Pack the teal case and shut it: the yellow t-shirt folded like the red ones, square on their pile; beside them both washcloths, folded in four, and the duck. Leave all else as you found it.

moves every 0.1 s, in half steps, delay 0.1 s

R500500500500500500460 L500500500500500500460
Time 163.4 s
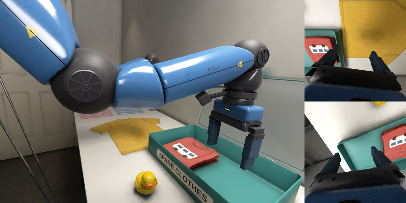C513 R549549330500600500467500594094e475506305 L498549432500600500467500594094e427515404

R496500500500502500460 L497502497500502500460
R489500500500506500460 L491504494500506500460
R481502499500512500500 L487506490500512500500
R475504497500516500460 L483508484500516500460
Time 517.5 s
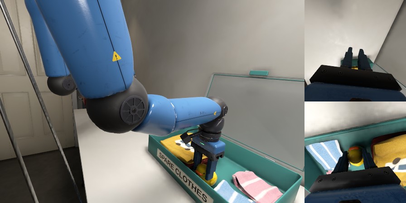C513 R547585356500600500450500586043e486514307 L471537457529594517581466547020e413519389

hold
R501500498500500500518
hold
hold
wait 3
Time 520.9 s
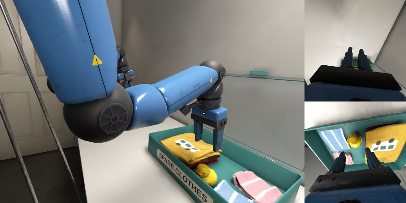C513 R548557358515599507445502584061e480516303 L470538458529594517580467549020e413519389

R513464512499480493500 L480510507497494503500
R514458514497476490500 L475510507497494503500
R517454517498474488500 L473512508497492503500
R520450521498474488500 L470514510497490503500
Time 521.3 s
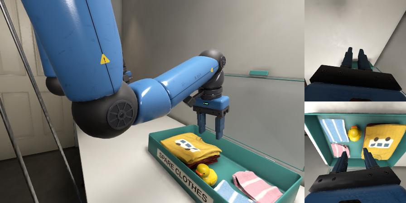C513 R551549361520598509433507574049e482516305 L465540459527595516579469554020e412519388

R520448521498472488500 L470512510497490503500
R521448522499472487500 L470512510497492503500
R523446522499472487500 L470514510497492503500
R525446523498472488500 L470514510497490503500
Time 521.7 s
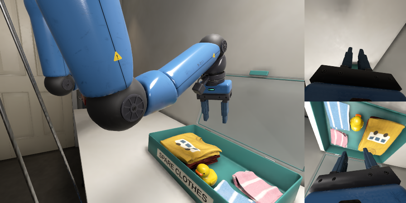C513 R556538365527595513420515558049e485514309 L458543462523596515575473560020e412519388

R527446524498472488500 L470512510497490503500
R527448524498472488500 L470512511497492503500
R527446524496472488500 L470512511496492505500
R529442525494472487500 L470512510496490505500
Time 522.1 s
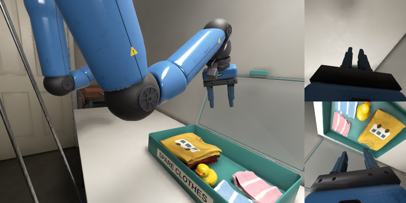C513 R562526371532593518411523539049e491511313 L451546464520597513572476566020e411519387

R528440526493472486500 L470514510497490503500
R529438529493472484500 L470514510497492503500
R532434532493474484500 L470512510497492503500
R534434533493474486500 L470512510497490503500
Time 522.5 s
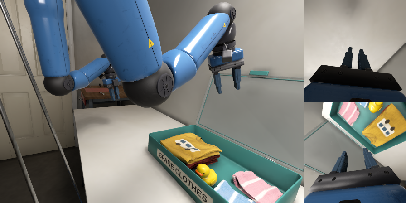C513 R568512377538590520408535517049e497506320 L445549466517598512567480571020e411519388

R536434534493472486500 L468514509497490503500
R539440533493472484500 L470514510497492503500
R539444531493474484500 L470512510495492502500
R541452532491474485500 L470512511497490503500
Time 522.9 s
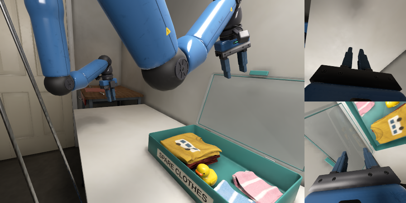C513 R577499384543587524411545496049e505499328 L438552468514598510563483576020e411519388

R545460533491474485500 L470512511496490505500
R548470530493476486500 L470514510496492505500
R551478529494478489500 L470512510497492503500
R553484530495482491500 L470512510497492503500
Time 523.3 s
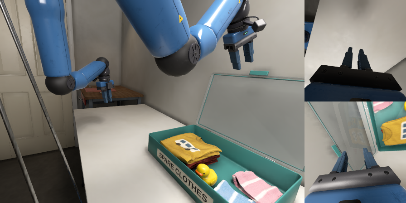C513 R587491391547584526419553476049e512491333 L432555471511599508558487581020e410518390

R553486530495486491500 L473512508497492503500
R549490528495488491500 L475510507497492503500
R545492527494490493500 L478508506497494503500
R539494522496490494500 L481508505497494501500
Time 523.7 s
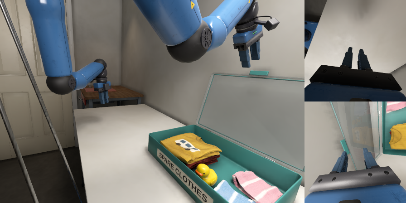C513 R598488398549583528425556465049e518483337 L426558473509599505553491584020e410518392

R532496517498492495500 L485506505499494502500
R524498514499494497500 L488504504499496502500
R520498510499496497500 L490502503
hold
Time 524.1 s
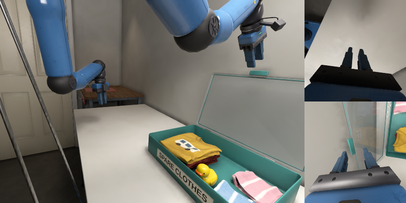C513 R605487402549582529429557459049e522477339 L423559474508600504550492586020e410518393

R502500501
L500500500
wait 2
R502504501
R504508501
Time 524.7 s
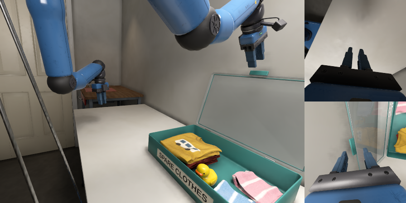C513 R606487402550582529429558459049e522476339 L422559474508600504550492586020e410518393

R507512503
R509514506
R510518506
R512520507
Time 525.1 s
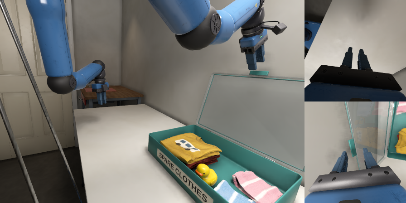C513 R607490403550582529429557459049e523475339 L422559474508600505550492586020e410518393

R512520507
R512520507
R510520506
R511520504
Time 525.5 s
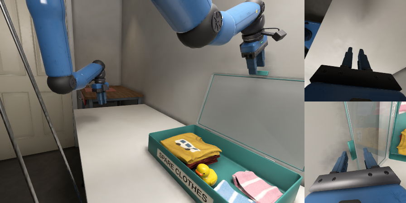C513 R610495405550582529429557459049e523474339 L422559474508600504550492586020e410518393

R511518504
R510516506
R507512505
R505508504
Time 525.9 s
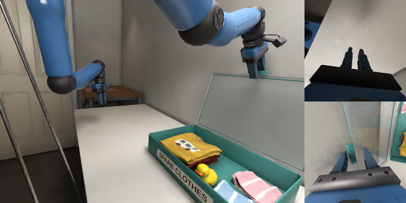C513 R613499406550582529429557459049e524472340 L422559474508600504550492586020e410518393

R502504501
hold
hold
R495498496
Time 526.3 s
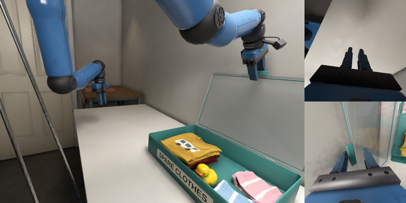C513 R613500407550582529429558459049e524472340 L422559474508600504550492586020e410518393

R490494494499502502500
R486494492
R484494491500500500500
R479496487
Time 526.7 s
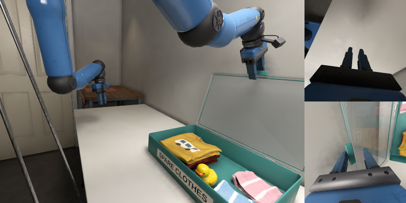C513 R611499405550582528429557459049e524474340 L422559474508600504550492586020e410518393

R476496486
R472498484
R469500481
R465502479
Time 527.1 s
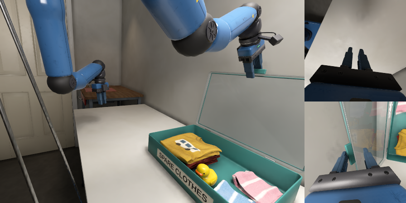C513 R606498402550582529429558460049e521479338 L422559474508600504550492586020e410518393

R465502479
R465502479
R465504479
R465504479
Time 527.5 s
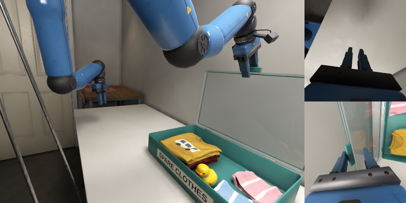C513 R598498398550582529429558459049e516486335 L422559474508600504550492586020e410518393

R465504479
R465506479
R467506480
R466506482
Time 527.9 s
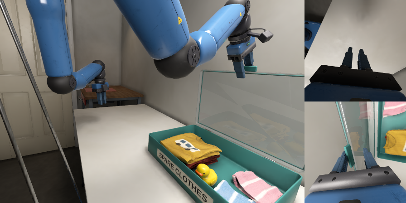C513 R590499393550582528429557459049e511492332 L422559474508600504550492586020e410518393

R466506482
R469506481
R471506482
R472506484
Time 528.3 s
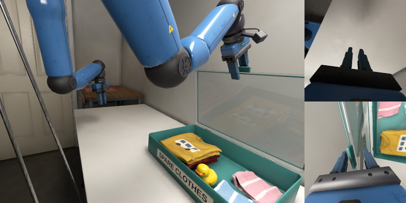C513 R583500389550582528429557459049e506498328 L422559474508600504550492586020e410518393

R476508486501500498500
R481508488
R484504491
R488504493
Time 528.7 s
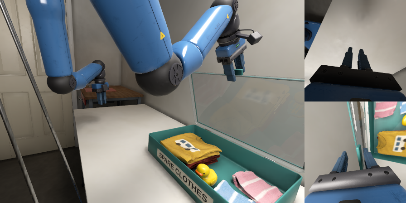C513 R578502386550581529429558460049e502502326 L422559474508600504550492586020e410518393

R491502494
hold
R498500499
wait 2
R497502497501500498500
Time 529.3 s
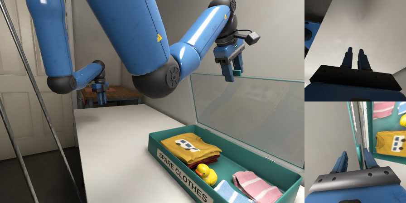C513 R576502385550582529429558460049e501503325 L422559474508600504550492586020e410518393

R491502494
R486504492501500498500
R483506489
R477508487
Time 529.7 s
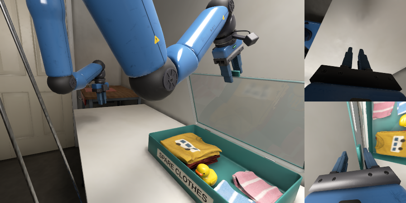C513 R575503384551581529430559460049e499504323 L422559474508600504550492586020e410518393

R474510485501500498500
R472514484
R468518483503498499500
R465520479
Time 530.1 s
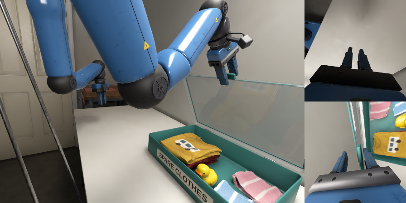C513 R569505381552580529431560460049e494508320 L422559474508600504550492586020e410518393

R463522479501500498500
R465524479
R465526479501500498500
R465526479501500496500
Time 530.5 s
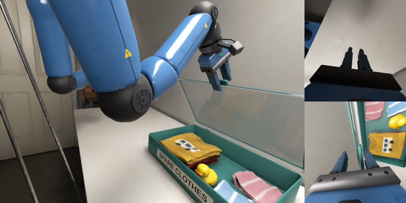C513 R561510377553579531431561460049e486513313 L422559474508600504550492586020e410518393

R465526479501500496500
R467528480501500496500
R467530480501500496500
R469530481503500497500
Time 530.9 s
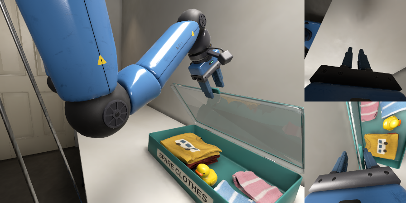C513 R554517372555577532433563461049e477516305 L422559474508600504550492586020e410518393

R469532481
R471534482501500496500
R472534484
R472536484501500496500
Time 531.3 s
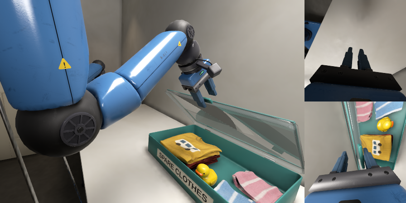C513 R547524368557575533435566462049e469518295 L422559474508600504550492586020e410518393

R474538485
R474538485503500497500
R476538486
R476540486501500498500
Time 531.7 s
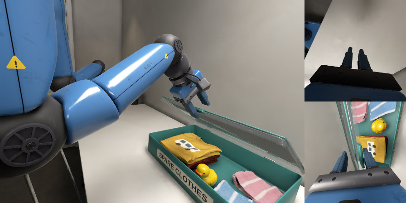C513 R541532365559573534436568463049e461519286 L422559474508600504550492586020e410518393

R477540487501500496500
R479542487
R479542487501500498500
R481542488501500496500
